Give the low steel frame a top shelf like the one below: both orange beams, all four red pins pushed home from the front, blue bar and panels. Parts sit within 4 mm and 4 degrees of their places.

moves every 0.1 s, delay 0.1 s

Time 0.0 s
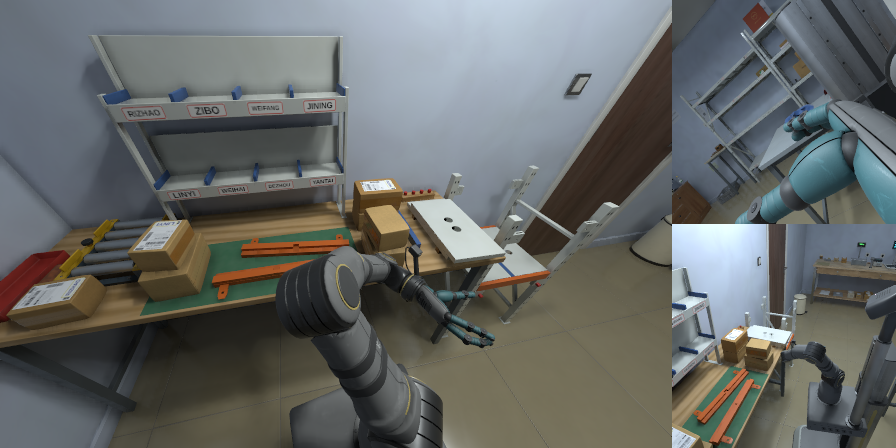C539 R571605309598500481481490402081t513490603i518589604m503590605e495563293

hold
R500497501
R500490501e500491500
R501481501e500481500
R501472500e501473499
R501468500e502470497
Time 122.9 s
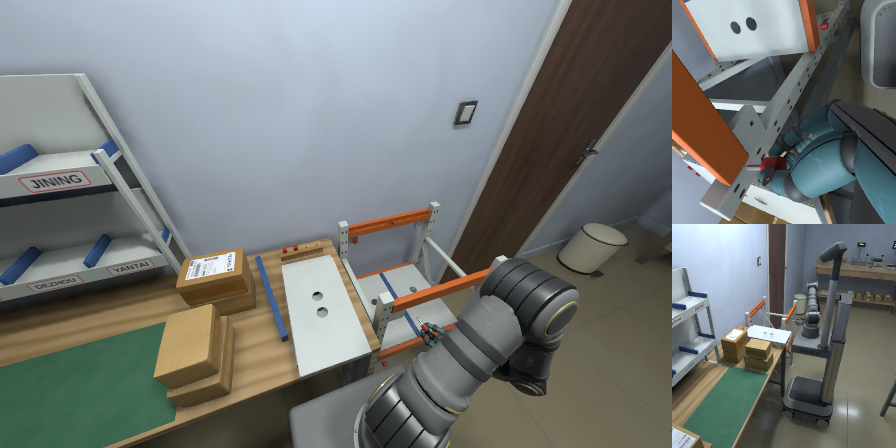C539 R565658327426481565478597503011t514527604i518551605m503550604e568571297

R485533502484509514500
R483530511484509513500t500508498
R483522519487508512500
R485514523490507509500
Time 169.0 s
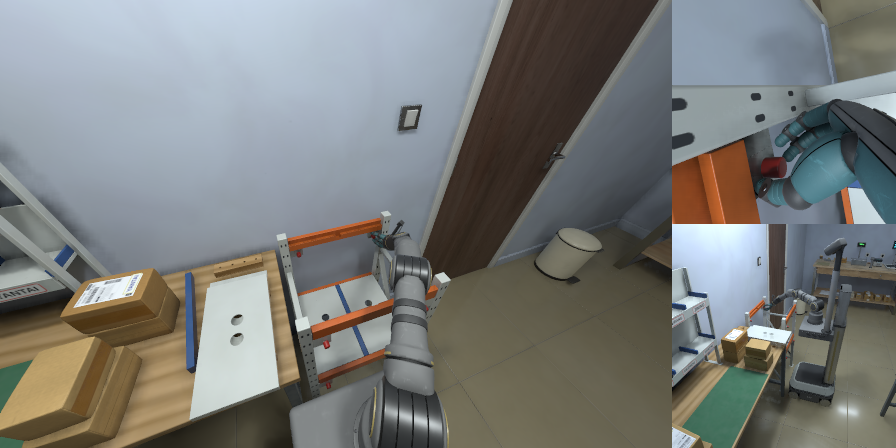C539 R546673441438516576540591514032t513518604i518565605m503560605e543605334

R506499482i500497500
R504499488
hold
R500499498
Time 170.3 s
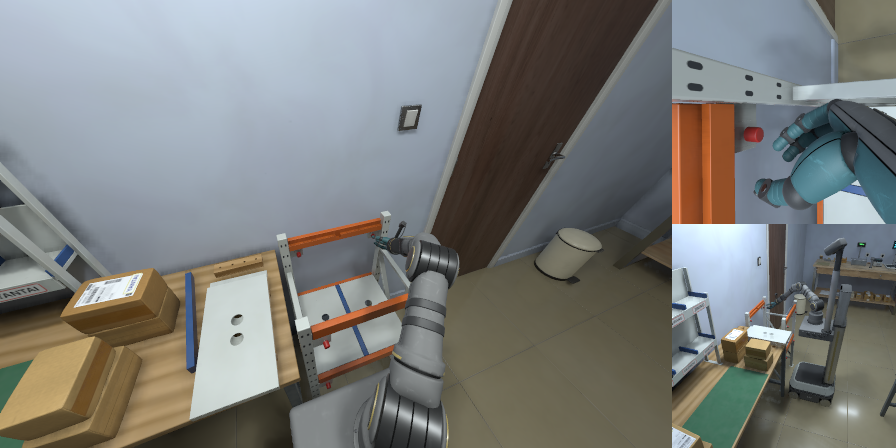C539 R543664427428519567548583528030t513518604i518561605m503560605e549587326

R450463481513482491500
R446466484514482492500
R444469487514482492500
R444472489514482492500
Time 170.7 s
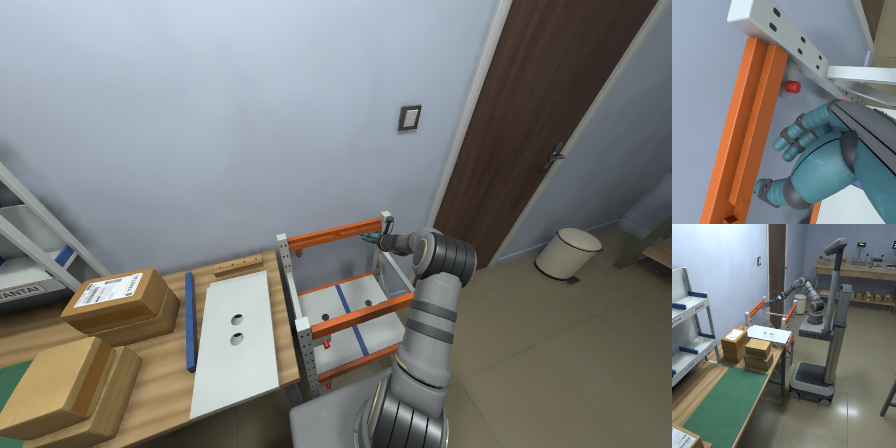C539 R527651420417519553548572549030t513518604i518561605m503560605e548576319

R444475490513482491500
R445478491513482491500
R445480491513482491500
R447482491513482491500
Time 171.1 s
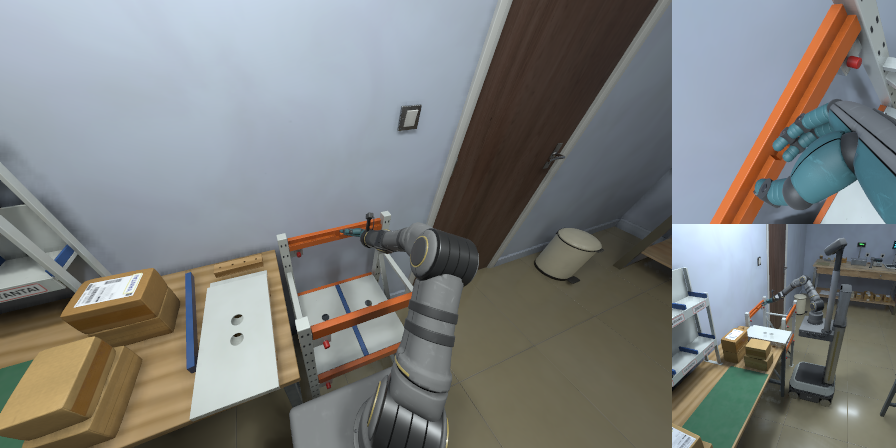C539 R507642416410520538543558570030t513518604i518561605m503560605e545572317

R448484490513482491500
R450487489513482491500
R450488489513482491500
R451489488513482491500
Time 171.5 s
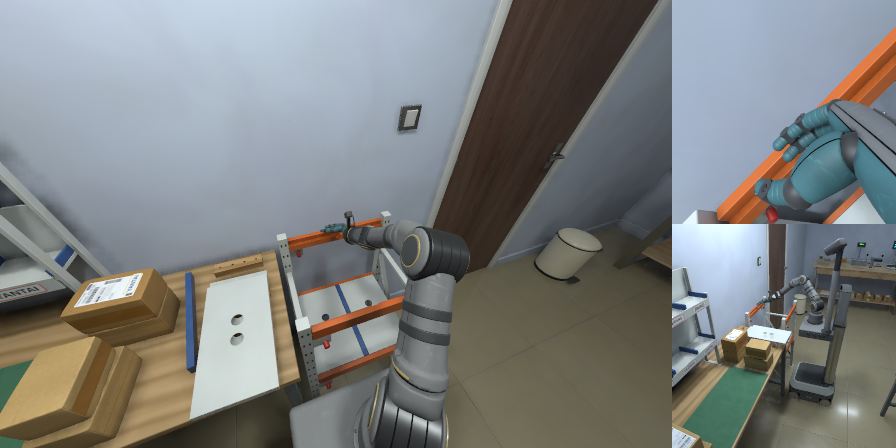C539 R489637413406526522532542585030t513518604i518561605m503560605e541570317

R452490487512483491500
R453491486512483491500
R454492485512482491500
R455493484513482491500
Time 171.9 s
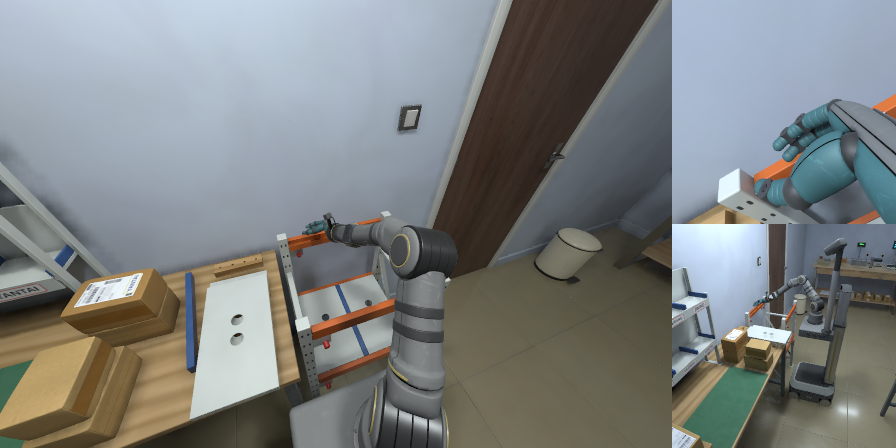C539 R472634408406534507517526595030t513518604i518561605m503560605e536570318

R457495483513482491500
R458496483513483491500
R459496482513482492500
R460497481513482492500
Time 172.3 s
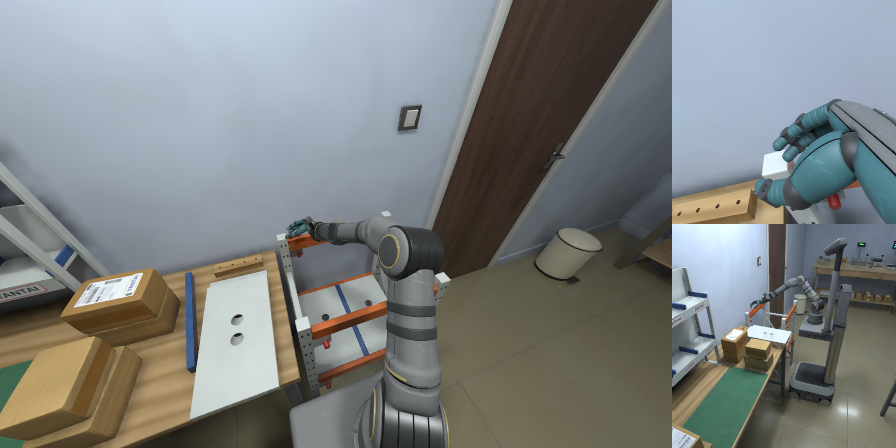C539 R457632402411544494498510599030t513518604i518561605m503560605e531570319

R461498480513482492500
R462499480513483491500
R463500480513483491500
R464500479513483492500
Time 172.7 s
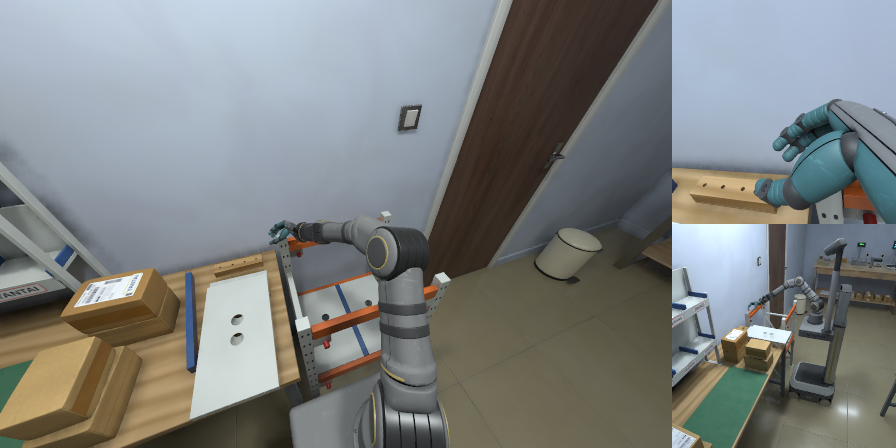C539 R444632395418555483477496597030t513518604i518561605m503560605e526571320

R465501479513483492500
R467502478513483492500
R468502478514482492500
R470503478514482492500
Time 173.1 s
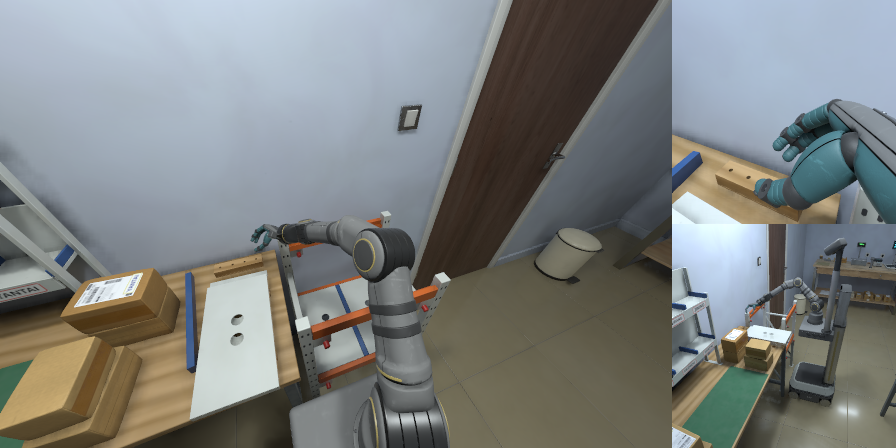C539 R432632388429566477457485589030t513518604i518561605m503560605e520572320

R470503478514483493500
R471504478514483493500
R471504477514483493500
R473505478514483492500
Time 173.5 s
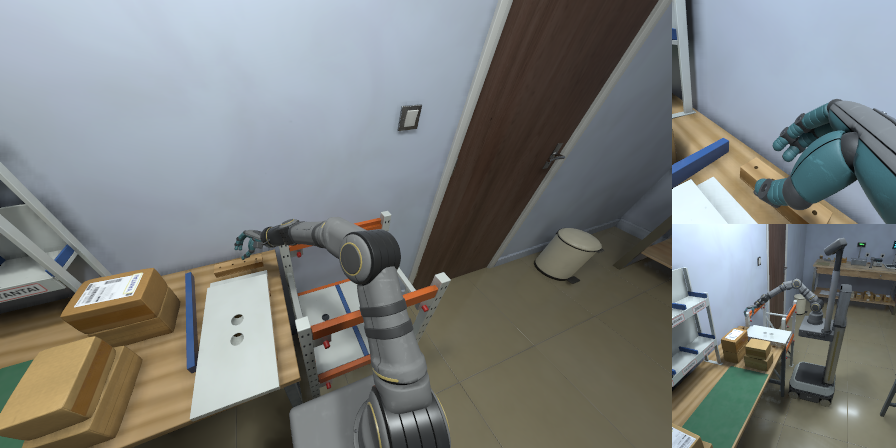C539 R422634380440576475438476575030t513518604i518561605m503560605e514574320

R475506478514483493500
R476506478515483493500
R477506478515483493500
R477506478515483493500
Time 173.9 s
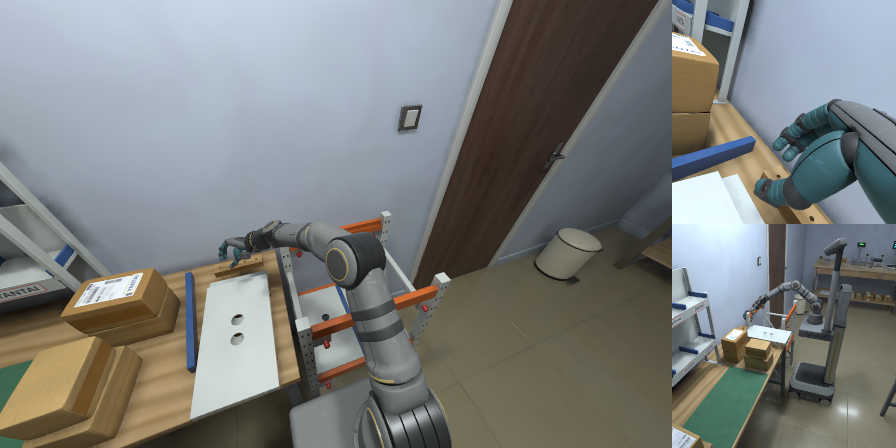C539 R413637372452585478422471556030t513518604i518561605m503560605e508575319

R477507478515483493500
R478507479515483494500
R479508480515484494500
R480508480515484494500
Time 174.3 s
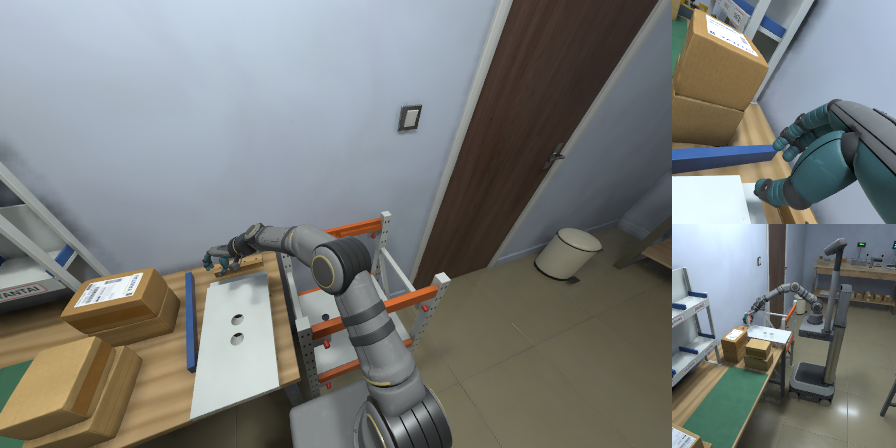C539 R405639365464592485411470533030t513518604i518561605m503560605e502577318

R481508480515484494500
R482508480516484494500
R482508481516483494500
R483510481516483494500
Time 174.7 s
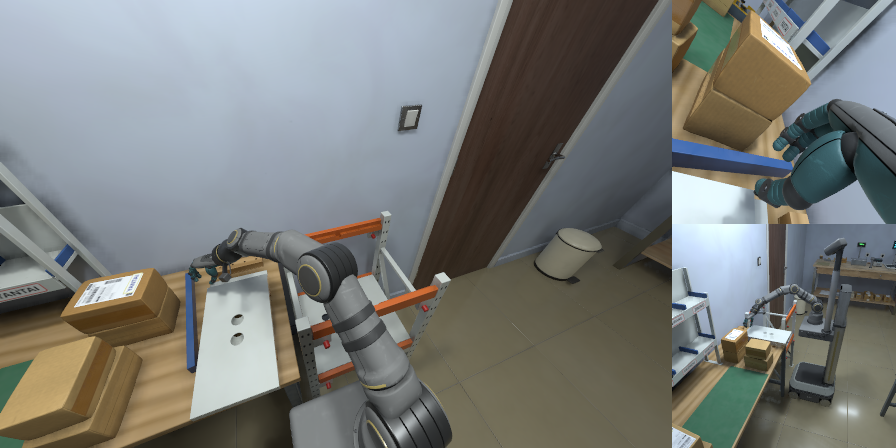C539 R398642359472596496404473510030t513518604i518561605m503560605e496579316

R483510483516484494500
R484510483516484495500
R484510483516484495500
R484511484516484495500
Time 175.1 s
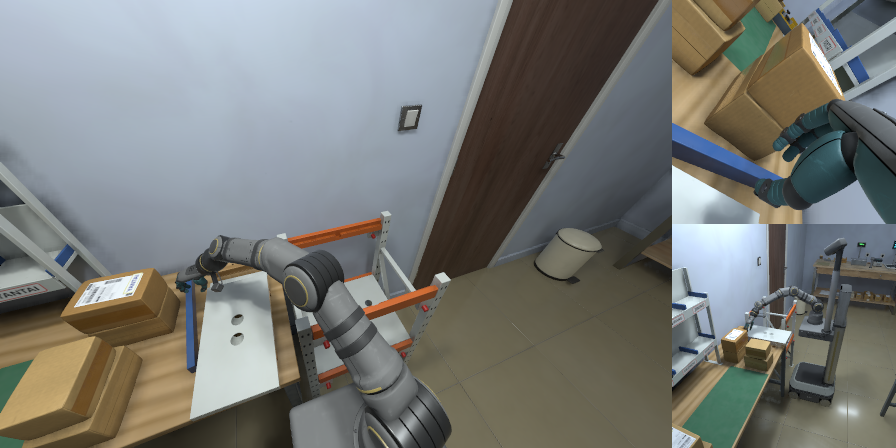C539 R393646353479597510403480487030t513518604i518561605m503560605e490582313

R484513484516484495500
R485515485516485495500
R486517486516485496500
R489518489514488497500
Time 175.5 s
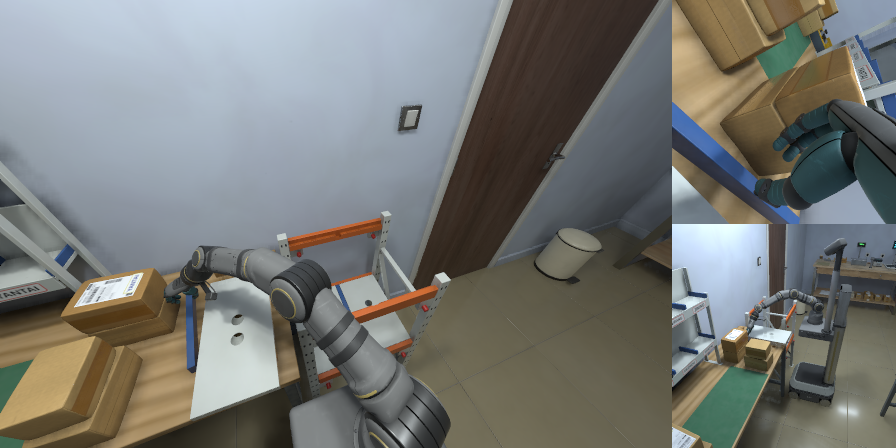C539 R387651348482595525406491466030t513518604i518561605m503560605e484586310

R492518491511490498500
R496513495
R498507498503497499500
hold
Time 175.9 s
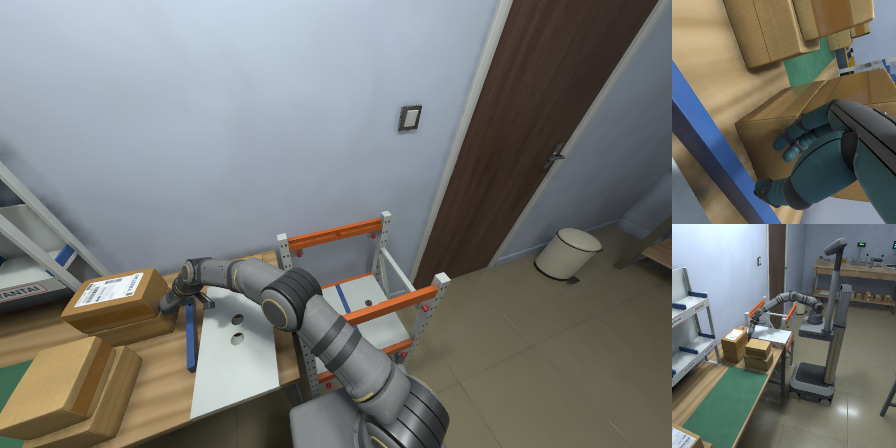C539 R384657345481592536412500453030t513518604i518561605m503560605e481589309

hold
hold
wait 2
R502498501
hold
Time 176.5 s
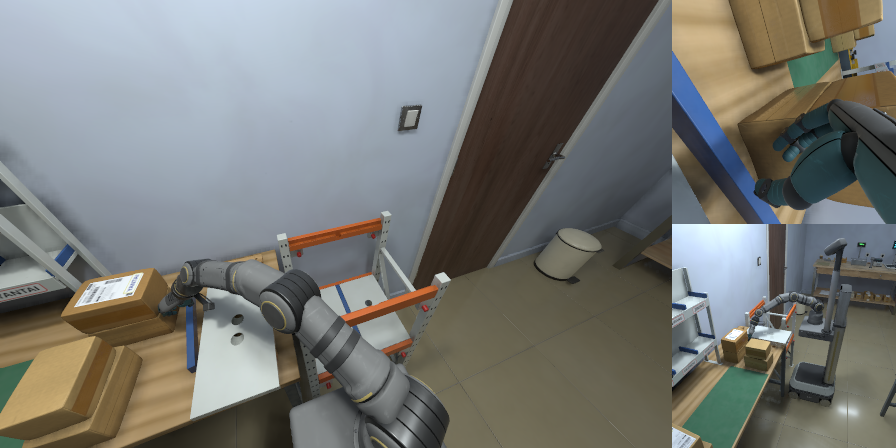C539 R383657345481591536412500453030t513518604i518561605m503560605e480590308

hold
hold
hold
R501511502
R500522505499501501500
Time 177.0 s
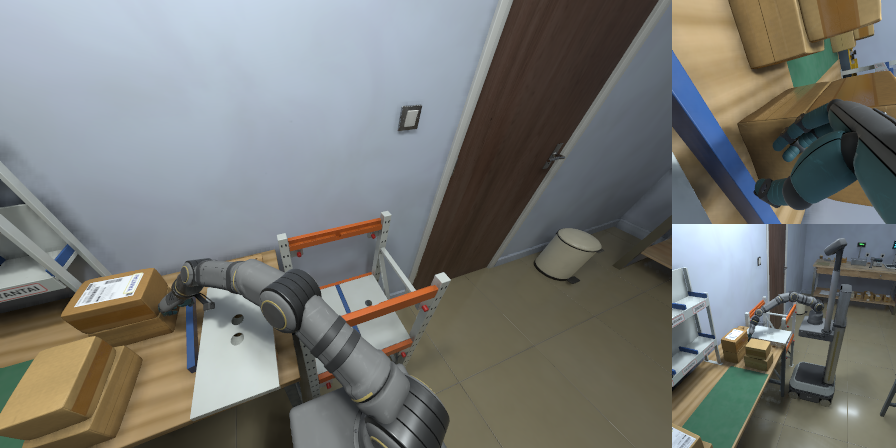C539 R383657345481591536412500453030t513518604i518561605m503560605e480589308

R499531506
R499531506
R499527505
R499521505
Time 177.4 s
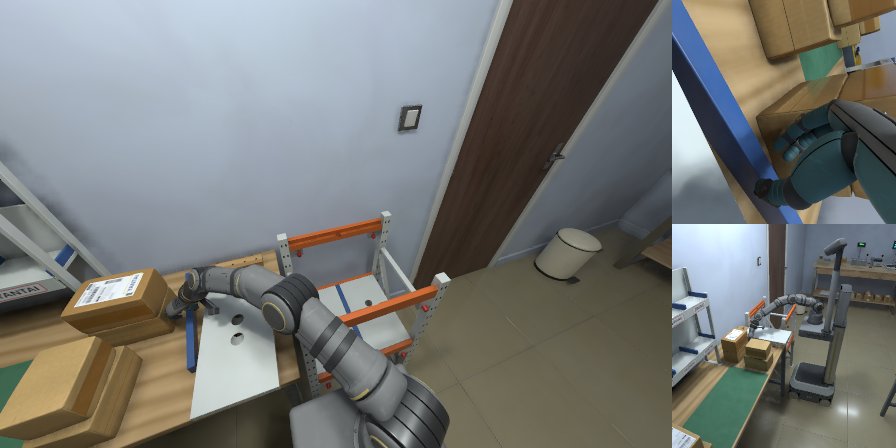C539 R383667347481592535411499454030t513518604i518561605m503560605e479595310

R500513503
R500506501
hold
Rt500502500i500498500m501497500
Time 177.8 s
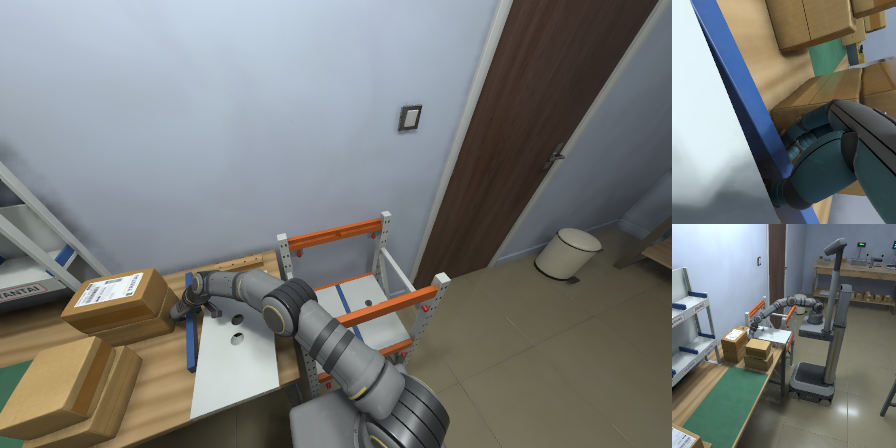C539 R383671348481592535411499454030t513518604i518561605m503560605e478600311

Rt500504500i500495500m501495500
hold
Rt500504500i500495500m500495500
Rt500504500i500495500m500495500
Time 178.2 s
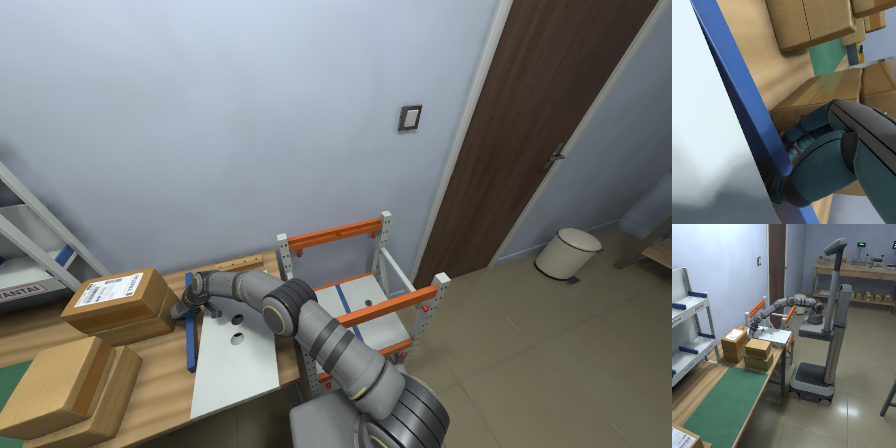C539 R382672348481592535411499454023t513521604i518556605m504556605e478600311

Ri500495500m500495500
Rt500504500i500495500m500500499
Rt500503499i500498499m500498499
Rt501510497i499494498m500496498
Rt501517494i499490496m500494498
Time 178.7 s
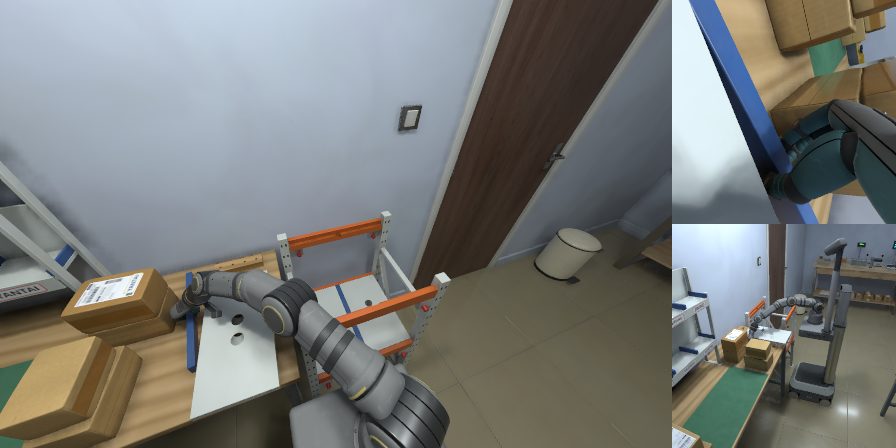C539 R382671348481592535411499454017t513523604i518553605m504553605e478600311

Rt501518494i499489496m500494498
Rt501518494i500488496m500493498
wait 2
Ri499489496
hold
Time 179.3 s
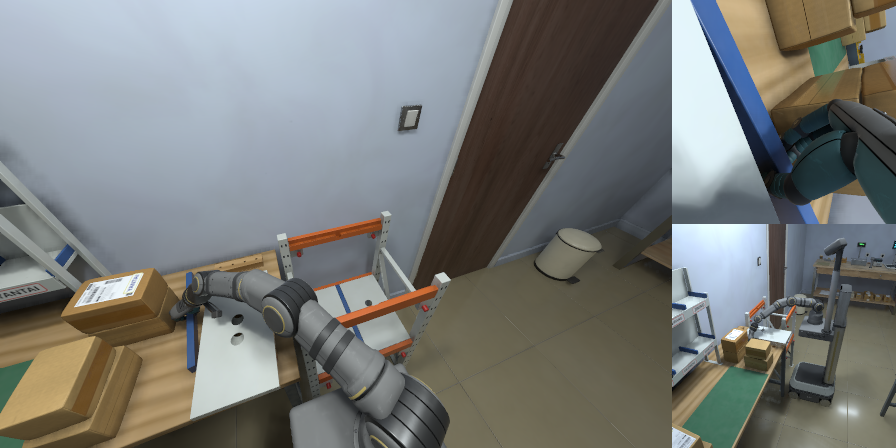C539 R382672348481592535411499454015t513524604i518551605m503552605e478600311

R501498500
R501494500
R502487501500501500500
R504476502499503501500
R507466503498505502500
